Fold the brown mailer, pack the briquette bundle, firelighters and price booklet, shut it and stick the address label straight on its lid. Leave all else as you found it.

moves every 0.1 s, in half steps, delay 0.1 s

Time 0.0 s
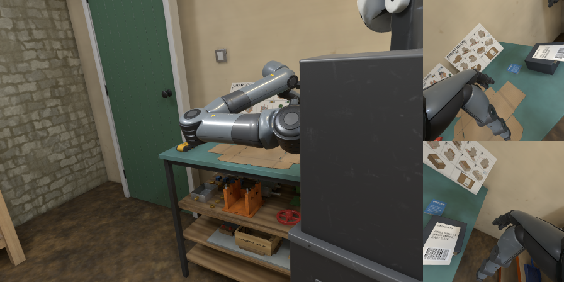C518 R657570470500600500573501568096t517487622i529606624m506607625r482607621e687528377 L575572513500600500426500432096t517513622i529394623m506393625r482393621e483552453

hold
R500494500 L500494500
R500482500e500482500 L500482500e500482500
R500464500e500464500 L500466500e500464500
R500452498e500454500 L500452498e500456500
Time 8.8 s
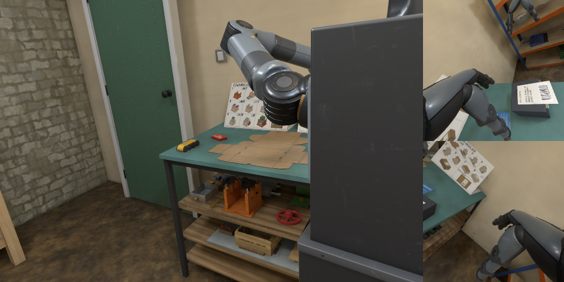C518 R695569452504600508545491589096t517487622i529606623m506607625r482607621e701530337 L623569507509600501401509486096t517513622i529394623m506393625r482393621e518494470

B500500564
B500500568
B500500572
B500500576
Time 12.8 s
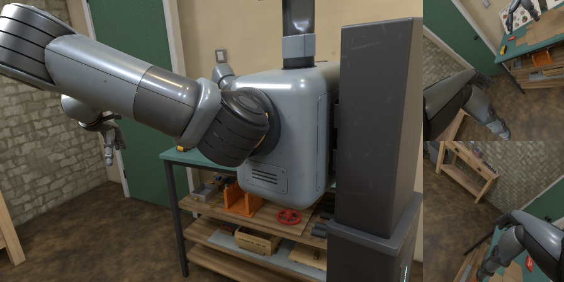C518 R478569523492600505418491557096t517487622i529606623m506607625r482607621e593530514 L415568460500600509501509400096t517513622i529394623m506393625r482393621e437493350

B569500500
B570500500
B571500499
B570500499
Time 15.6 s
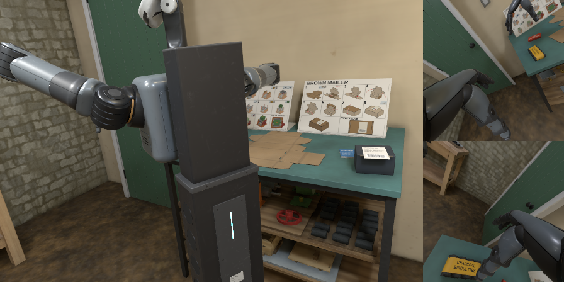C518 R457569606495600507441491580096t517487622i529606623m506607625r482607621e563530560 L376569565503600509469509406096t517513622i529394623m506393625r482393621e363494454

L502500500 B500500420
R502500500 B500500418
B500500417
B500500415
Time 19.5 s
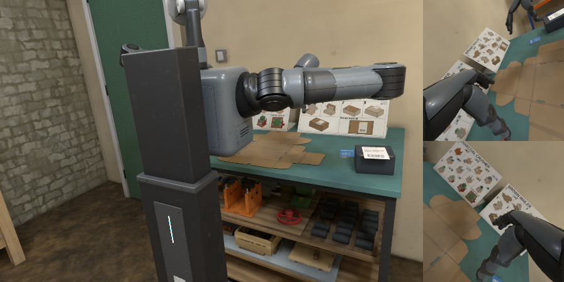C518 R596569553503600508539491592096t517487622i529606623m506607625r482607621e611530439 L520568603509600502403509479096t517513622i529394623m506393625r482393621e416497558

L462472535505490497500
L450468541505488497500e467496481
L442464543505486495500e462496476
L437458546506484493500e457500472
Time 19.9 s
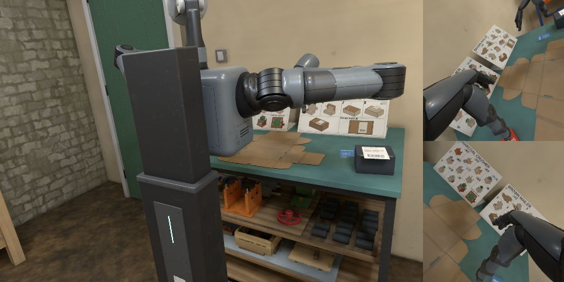C518 R596569553503600508539491592096t517487622i529606623m506607625r482607621e611530438 L512563610510599506405512472096t517513622i529394623m506393625r482393621e410497555

L429458546504482491500e451510471
L425460543503482488500e447518470
L424466539501482486500e447526472
L427472535499482484500e447536472
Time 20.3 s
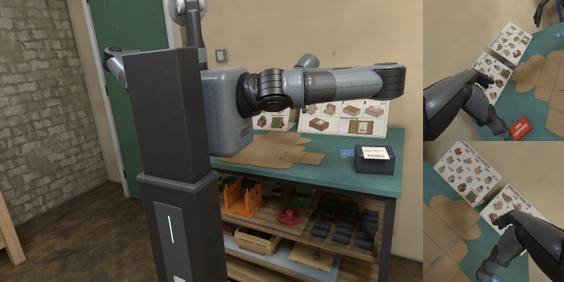C518 R596569553503600508539491592096t517487622i529606623m506607625r482607621e611531439 L498554620517598511410520461096t517513622i529394623m506393625r482393621e399499549

L434482529496484479500e450546477
L446492521495486476500e455560482
L465500513491490476500e463568490
L485512505487496473500e474576498
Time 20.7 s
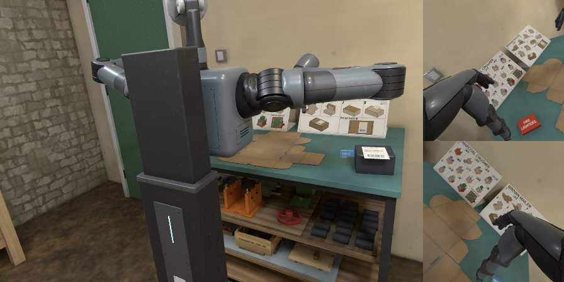C518 R596569553503600508539491592096t517487622i529606623m506607625r482607621e611530439 L484549626530595512420532449096t517513622i529394623m506393625r482393621e388509544

L499522504489500475500e486578507
L501536513493504486500e497584514
R502500498 L499552524498508498500e509590524
L509564524501512506500e524588532
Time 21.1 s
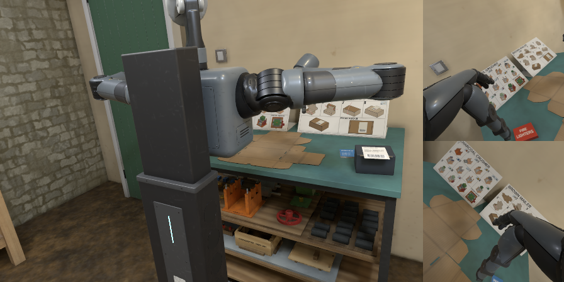C518 R596569553503600508539491592096t517487622i529606623m506607625r482607621e611531439 L482554628545589506426541446096t517513622i529394623m506393625r482393621e385527545

L529570516500516510500e537582537
L552570505500520510500e550576541
L573566495502524511500e560568544
L586556488503528513500e568552545
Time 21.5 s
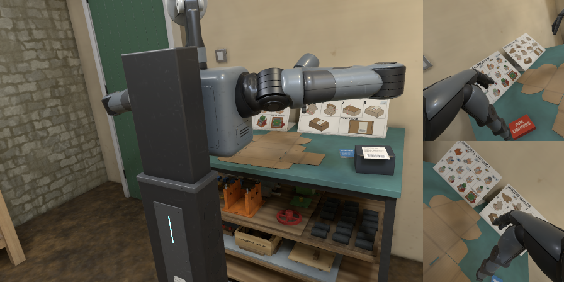C518 R596569553503600508539491592096t517487622i529606623m506607625r482607621e611530438 L487568632540592500418536455096t517513622i529394623m506393625r482393621e393545553

R500500502 L592548479505530515500e572540544
L594540473507530516500e573532540
L590532470507528514500
L587522467509528514500
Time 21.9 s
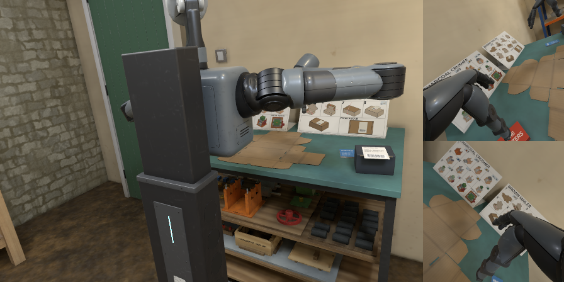C518 R596569553503600508539491592096t517487622i529606623m506607625r482607621e611530439 L506580628530595495407528475096t517513622i529394623m506393625r482393621e409555563

L578516468510526512500
L568512470510524512500
L555508473508520510500
L543504479507516508500
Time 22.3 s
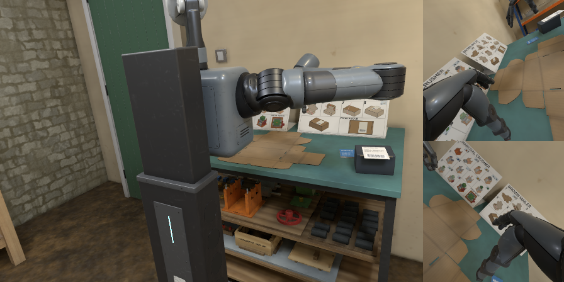C518 R596569553503600508539491592096t517487622i529606623m506607625r482607621e611531439 L523584621519598497402519496096t517513622i529394623m506393625r482393621e423556569

L530502484505510505500
L519500490503506503500
hold
hold
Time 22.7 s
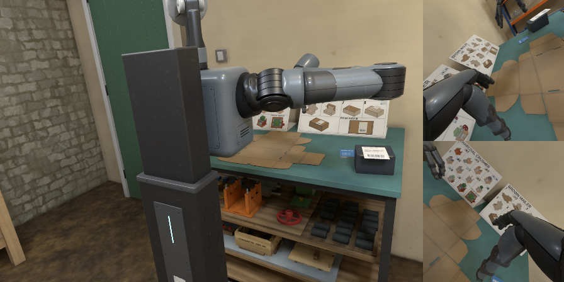C518 R596569553503600508539491592096t517487622i529606623m506607625r482607621e611531439 L530585617514599499401514505096t517513622i529394623m506393625r482393621e429556571

hold
hold
hold
L498498500
hold
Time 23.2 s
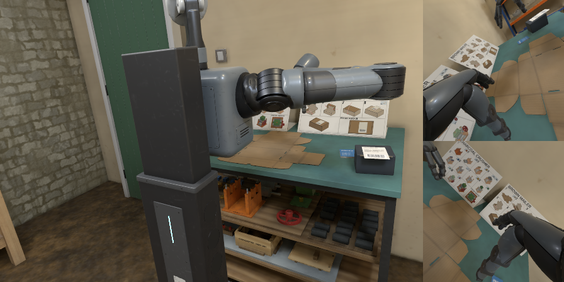C518 R596569553503600508539491592096t517487622i529606623m506607625r482607621e611531439 L530585617514599499401514506096t517513622i529394623m506393625r482393621e429556571

hold
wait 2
Rm500487500r500495501
Rm500461491r502473499
Ri500499500m500444469r505441478
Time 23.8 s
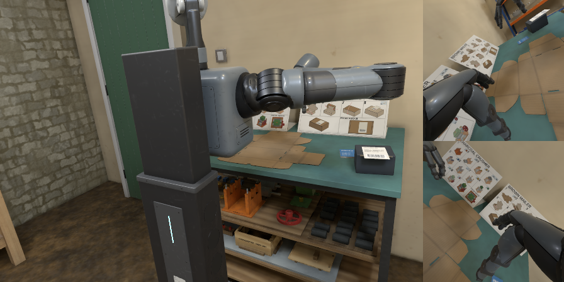C518 R596569553503600508539491592096t517487622i529606623m506604625r482606621e611531439 L530585617514599499401514506096t517513622i529394623m506393625r482393621e429556571

Rm500453455r504441453
Rm500476461r502465449
Rr500491467
Rr500499491
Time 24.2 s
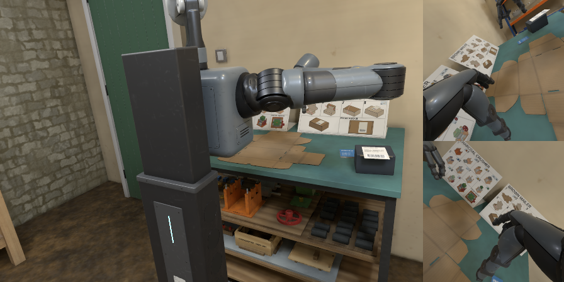C518 R596569553503600508539491592071t517487622i529605624m506545582r487540579e611531439 L530585617514599499401514506096t517513622i529394623m506393625r482393621e429556571

Rm500500498r500500497
Rr500500498
Lm500513500r500505501
Lm500539491r502527499
Li500501500m500556469r505559478
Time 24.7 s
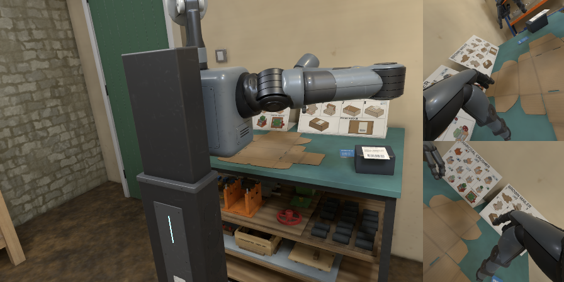C518 R596569553503600508539491592071t517487622i529605624m506544575r487540567e611531439 L530585617514599499401514506096t517513622i529394623m506396625r482394621e429556571

Lm500547455r504559453
Lm500524461r502535449
hold
hold
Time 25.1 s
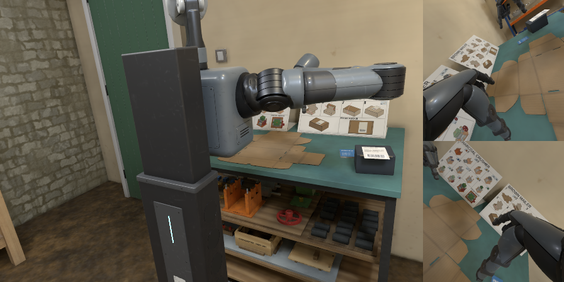C518 R596569553503600508539491592071t517487622i529605624m506544575r487540567e611531439 L530585617514599499401514506071t517513622i529395624m506455582r487460579e429556571

Lm500500498r500500497
R498508508t500504501i499491501 L504508501500502500500t500496501i499509501
R495530532498504502500t500510502i499485502 L517526508500506500500t500490502i499515502r500500499
R495548554496508501500t500511501i499485498 L527542516500508498500t500489501i499516497
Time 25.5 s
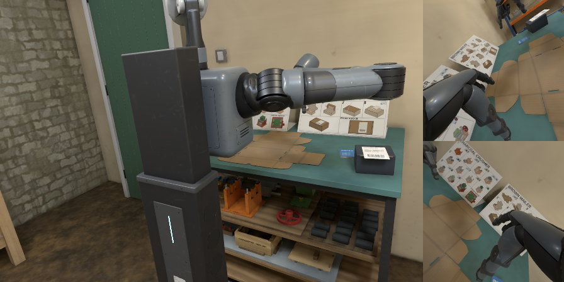C518 R596569553503600508539491592069t517488622i529603624m506544575r487540567e611531439 L530585617514599499401514506069t517512622i529397624m506456575r487460567e429556571

R494556566496508501500t500511500i500494500 L533550519500510498500t500489500i499513491
R492556564497508503500t500508498i500497499 L533550519500510498500t500490495i499512485
R491554560498508502500t500509501i499491498m500500498r500500499 L530546515500510498500t500488488i500506491
R491552560498508502500t500502499i500498498m500500499r500501500 L528542512500508498500t500487485i500504493
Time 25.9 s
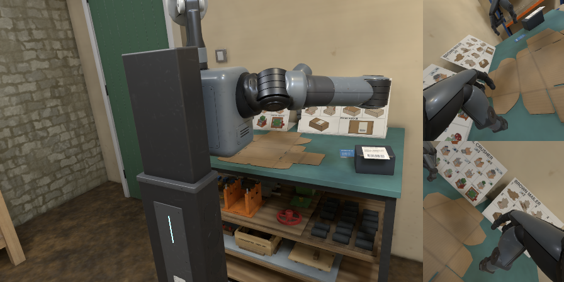C518 R595581566502600505545495589049t517502623i527590624m506544575r487540567e610541454 L537595621515599498402515513044t517498623i527418616m506456575r487460567e439559572

R491554561498508502500t500504500i500498500 L524540511500506498500t500491495i500503499
R493554562498508502500t500499498i501505500m500500501r500500501 L522536511500506498500t500502502i500500499
R493554562498508502500t500499498 L516534510t500500498
R493554560498508502500e469520561 L513528507500502500500t501495497i500505498m500500498r500500498
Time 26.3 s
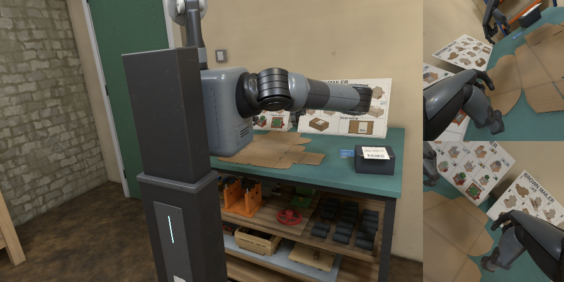C518 R593592579501600502550498587042t517507622i527586623m506544574r487541567e605548469 L542604624516599497403517518030t517486613i527423610m506456575r487460567e448561572

R492552556498506502500e467516556 L510526502t500501498i500500499m500500499r500501500
R495548544498506502500e470516547 L508524500t500501500i500500499m500500501r500500501
R498542528e478516528 L506522501t499501497m500500501r500500501
R499536514e487514514 L506522501t500499497
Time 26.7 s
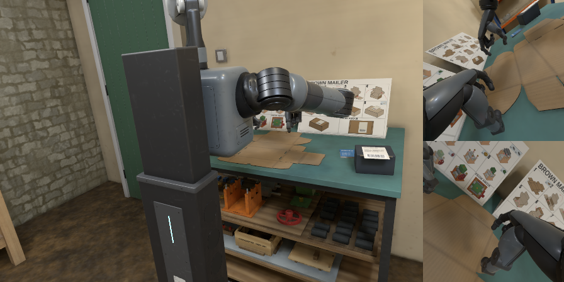C518 R591604591499600499554501584045t517505621i527588622m506544575r487540567e598552481 L545610625516599496403517519030t517486611i527423609m506456574r487460567e453561571

R500534502 L506520499
R500532498 L506522499
R500532500 L506522501
R500528500 L504518501
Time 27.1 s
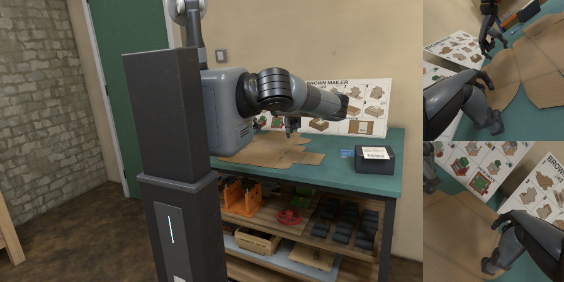C518 R591611592499600499555501584045t517505621i527588622m506544575r487540567e596555483 L546615625516599496403517519029t517485608i527423609m506456575r487460567e456562570

R500516500 L502510500
hold
hold
hold
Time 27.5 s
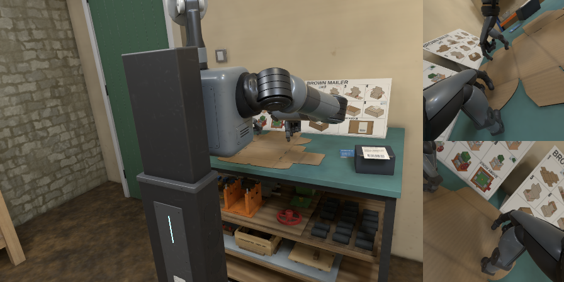C518 R591615592499600499555501584045t517505621i527588622m506544575r487540567e595557483 L547618625516599497403517519029t517485608i527423609m506456575r487460567e458563570

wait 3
R500498498
hold
hold
R500500500
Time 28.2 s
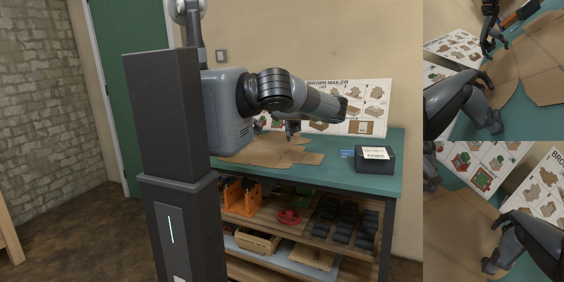C518 R591615592500600499555501584045t517505621i527588622m506544575r487540567e595557483 L547618625516599497403517519029t517485608i527423609m506456575r487460567e458563570

R500502500
R500512502
R498524502
R500528500
R498528500
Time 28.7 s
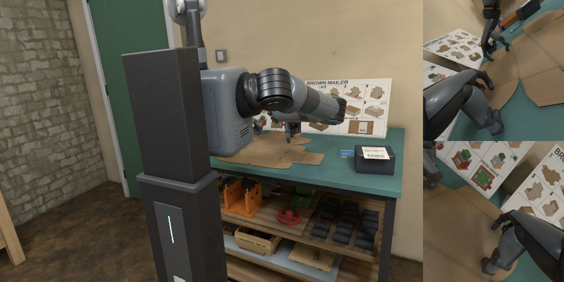C518 R591617593500600500554501584045t517504621i527588622m506544575r487540567e595558483 L546617625516599497403517519029t517485608i527423609m506456575r487460567e458563570

R500534498
R500538498
hold
R500538498
hold
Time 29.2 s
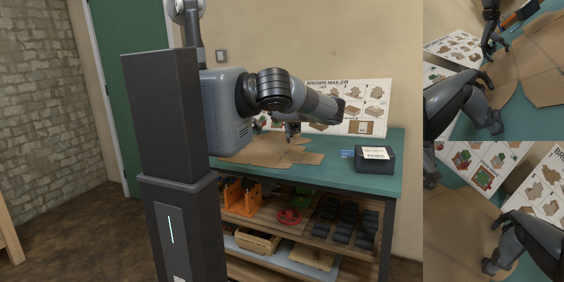C518 R591617593499600500555501584045t516504621i527588622m506544575r487540567e594558483 L546617624517599497403517519029t517485608i527423609m506456575r487460567e458562570

Rt501501500
hold
R500540498 L505508507
L504512509
L504516509
L504516509
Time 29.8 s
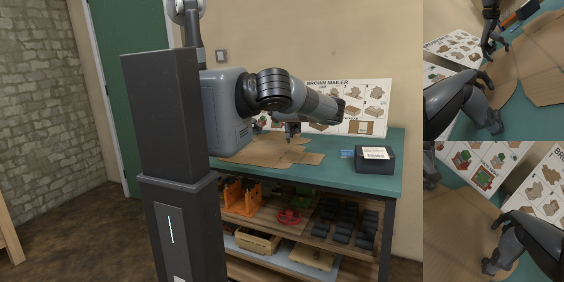C518 R591617593499600500555501584045t516504620i527588622m506544575r487540567e594558483 L546618625517599497403517519029t517485608i527423609m506456575r487460567e459562569

Rt501502501 L504516509500500500500
L504516509
L503506505
R500542500i500499500 Lt499500500
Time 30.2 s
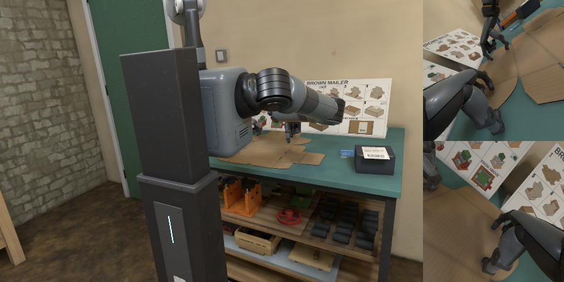C518 R591617593499600500554501584045t516505621i527589622m506544575r487540567e594558484 L546619626517599497403517519029t518485608i527423609m506456575r487460567e460562569

Rt502501500
R500542498t502501500
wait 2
L512506509
Rt503501500 L521508509498500500500
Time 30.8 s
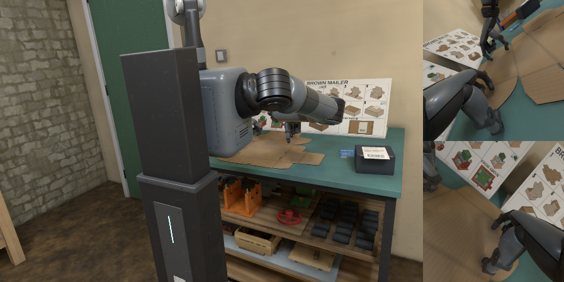C518 R591617593499600499554501584045t516505621i527588622m506544575r487540567e594558484 L546619625517599497403517519029t517485608i527423609m506456575r487460567e459563569

L522508505
Ri500499501 L521508498
L521508496
R500542498 L521506496t499497499
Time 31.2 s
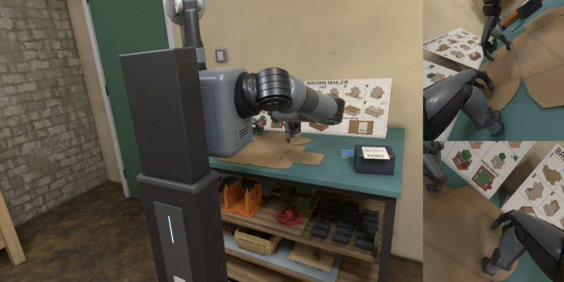C518 R591617593499600499554501584045t516505621i527588622m506544575r487540567e594558484 L548619626517599497403517519031t517487608i527423609m506456575r487460567e463561569

R500542498 L521502496
L521498496
R500542498 L521490496t501495498
Ri500499500 L522480494t502494498
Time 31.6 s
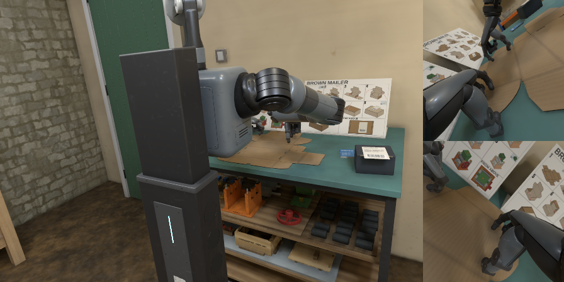C518 R591617593499600500554501584045t516505621i527588622m506544575r487540567e594558483 L549618626516599497403517519032t515488609i527423609m506456575r487460567e463561569

Rt504501500 L524474493t503494497
L529470490t503493497
L534470487t504493496
L539474482t504493496
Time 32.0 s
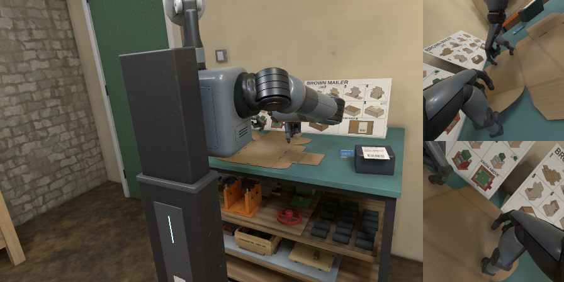C518 R591617593499600499554501584045t517505621i527588622m506544575r487540567e594558483 L550611625517599497403517519031t515487609i527423609m506456575r487460567e461560570

Ri500498500 L541482480t504494497
L541494480
R500542500 L541516482495500495500t503498499
Ri500496501 L538534486494500489500t501501500
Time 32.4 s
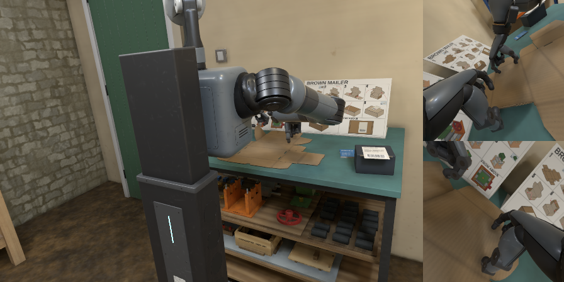C518 R591617592499600500554501584045t517506620i528590622m506544575r487540567e594558483 L557604621518598497403518519024t519479605i527423609m506456575r487460567e462559570

R500542502t503499501 L539538482496500491500
Ri500495501 L545538479497500495500
R502544502498502500500t503497501i500494501 L550542478497500495500t497507503
R500546500 L547532481497498493500t497508502
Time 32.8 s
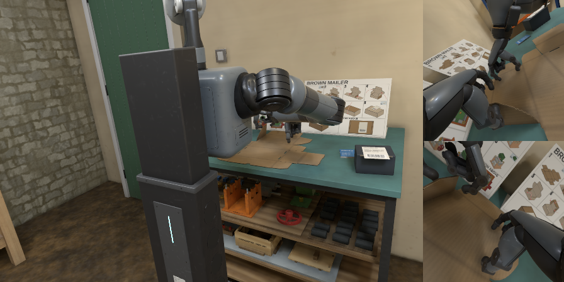C518 R591617593499600500554501584044t517505621i527588622m506544575r487540567e594558483 L565606615523597495405523519024t520480606i527423609m506456575r487460567e466560569

R498544498t503499500i500497500 L537526481t498507502
Rt503500500 L530532484t498506501
R497542497t503500500 L527538489t499504501
R497542497i500498500 L520538494
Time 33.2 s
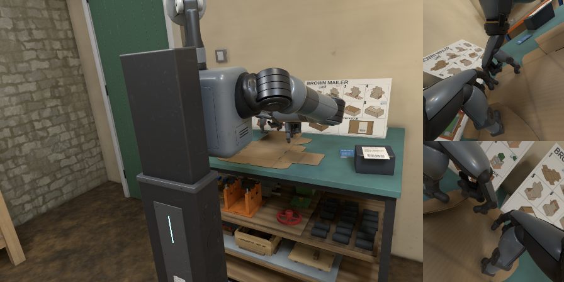C518 R591617593499600500555501584045t517504621i527587622m506544575r487540567e594558484 L572611611525597495405526518031t517487608i527423609m506456575r487460567e470563566

L513532499t500501500
Rt503501501 L510526502t500499499
R497542497 L508518502
R498542498t504501501i500499501 L508516502498502500500t500498499
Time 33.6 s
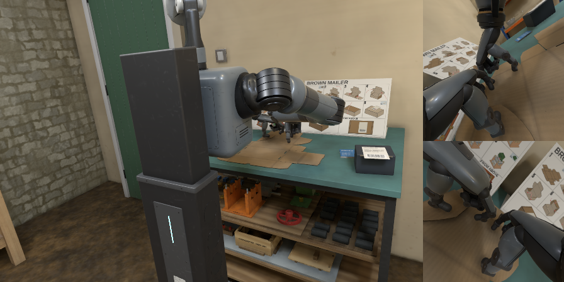C518 R591617593499600500555501584045t516504621i527587622m506544575r487540567e594558484 L574616610525597495405526518031t517487608i527423609m506456575r487460567e473563564

hold
R498542498
Rt505500500 L508514502t501499500
R500542498i500499500 L505508507 B500500500
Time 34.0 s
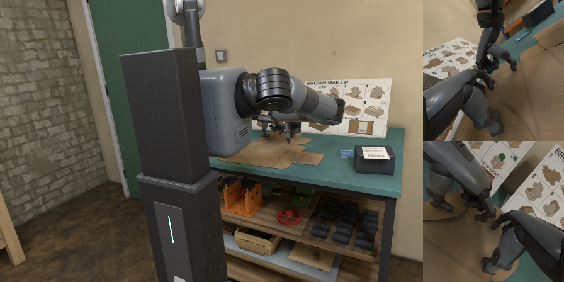C518 R591617593499600500554501584044t516505621i527587622m506544575r487540567e594558484 L574616610525597495405525518030t517486608i527423609m506456575r487460567e474563564

hold
Rt505500500 L505508507500500500500
hold
Rt505500500i500500501 L503506505
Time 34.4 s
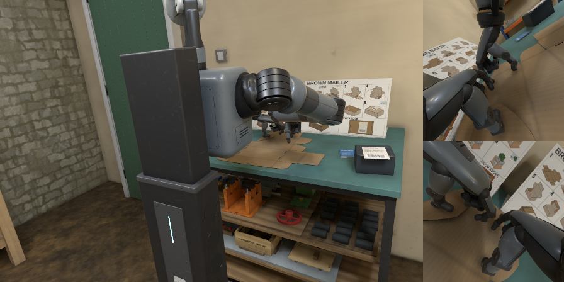C518 R591617593499600500554501584045t516505621i527587622m506544575r487540567e594558484 L574616610525597495405525519029t518485608i527423609m506456575r487460567e474563564

hold
hold
Ri500501500
Rt505501500 Li500499500
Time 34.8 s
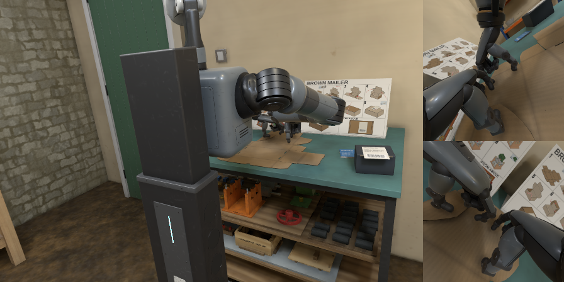C518 R591617593499600500554500584045t516504620i527587622m506544575r487540567e594558483 L574616610525597495405525519029t517485608i527423609m506456575r487460567e474563564

R506516493498500500500t502506494i500495492 Lt500507508i501494508
R517476487498496500500t501511489i499491489 Lt500514514i501488515
R528452484502482498500t499513497i499489499m500500499r500500498 L503482503499500504500t499520515i500489514
R532456484509460498500t500516497i499485497m500500497r500500497 L502448498502500511500
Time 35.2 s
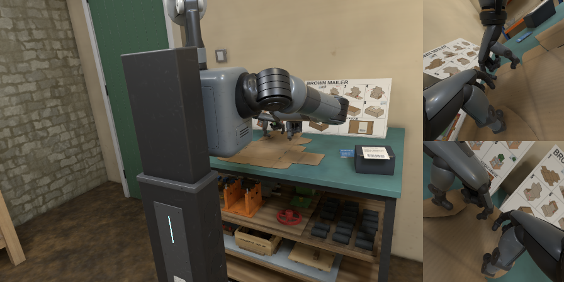C518 R593614591499600500551501586033t518513613i527579614m506544575r487540567e596557481 L575613611525597495405525518035t521486617i527413621m506456575r487460567e474563564

R534482483510444500500t501518496i499482494r500500497 L501434496503488515500i501495502
R533490480510436500500t500494496i501504494m500500501r500500501 L499432494501470516500
R531490480510436500500t499491495i501509496 L492454488499456516500t500500499
R533490480510436500500t499497497i500503499 L491470486499446514500t500498500
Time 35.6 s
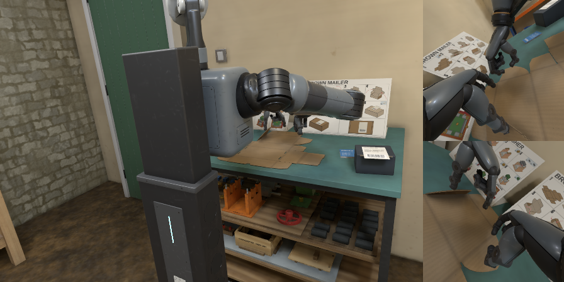C518 R600610587498600506511495599019t518522611i526571611m506544573r487540565e603552472 L574601610514599498401514505058t517505624i528406625m506456575r487460567e470560568

R534492483510438500500t499498498i500501499m500500501 L491484486497440514500t500497500
R536494485511440498500t500497499i500503499 L490488488497438514500
R531498488510442500500t500495500 L492494490497436514500
R522508490508450500500i500503500 L498506491498436510500
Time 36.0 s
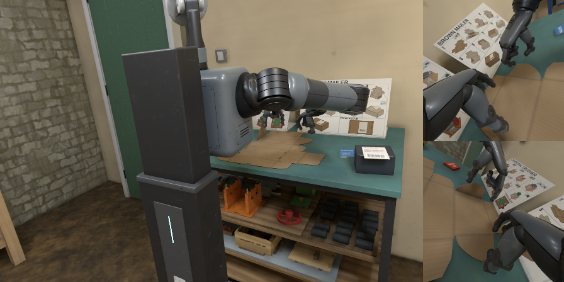C518 R608608584494599512467487594026t517517608i527575609m506544575r487540566e605547469 L572597607503600500408503462055t517502624i528406625m506456575r487460567e464562568

R515518495506460499500 L503520497498436508500
R508532502504474501500 L506534499499438504500
R502544509502486500500 L508544502500448500500
R499550512 L504552501500464500500
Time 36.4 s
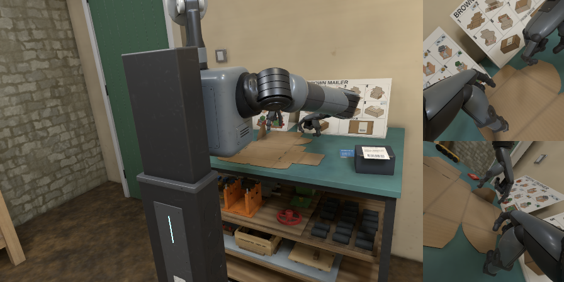C518 R610613583490598514445482581029t517516608i527577609m506544575r487540566e601551477 L572602606499600498434498424055t517502624i528406625m506456575r487460567e469566565

R497542512 L502552500500478500500
R499522506 L500554500
L500544500
L500524498
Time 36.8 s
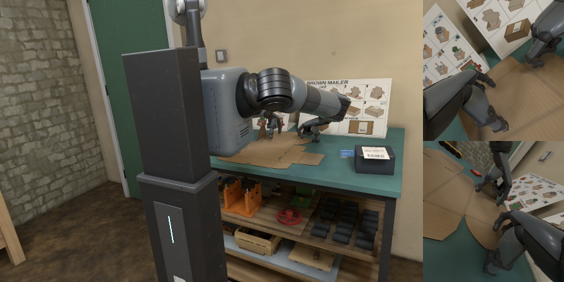C518 R610620585490598514444483581029t517516608i527577609m506544575r487540566e596554482 L573613606500600498446498416055t517502624i528406625m506456575r487460567e473570560

R500500500 L500506498
hold
hold
hold
hold
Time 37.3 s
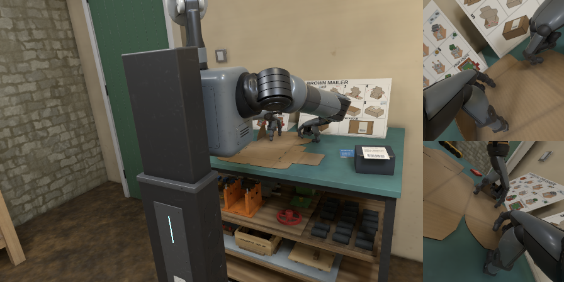C518 R610620585490598514444483581029t517516608i527577609m506544575r487540566e596554483 L573615606500600498445498416055t517502624i528406625m506456575r487460567e473570560

R498500500 L500500500
hold
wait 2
R501494496500502500500 L499496496502502500500e496494507
R502488490500504500500 L498494491502504500500
